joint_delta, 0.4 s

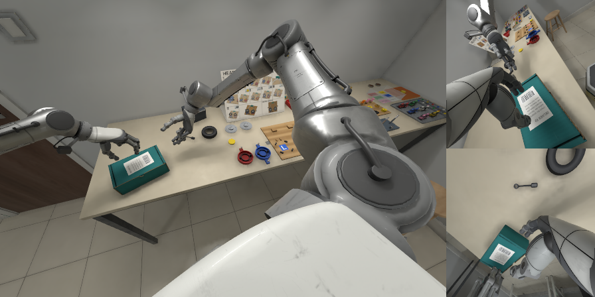R joints 90 56 -123 85 -11 37 -101, 662 -114 159, 0 97 -24, 0 -24 -97, 86, tips 12 11 134, 28 112 133, 8 114 134, -11 44 71. L joints 80 49 -80 94 110 -49 -37, 657 73 150, 0 3 -100, -1 100 3, 57, tips 13 -15 134, 26 -87 135, 7 -89 135, -11 -43 71. Torso joints 737. Base. Camera 123 -45 632, 53 -36 -76, -56 -83 0

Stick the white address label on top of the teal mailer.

R512517500501495521503484t500498500i498482503m499481501r500500499 L479624534563561461433502t500501500i500499500m500500500r500500499 T499 B500500500
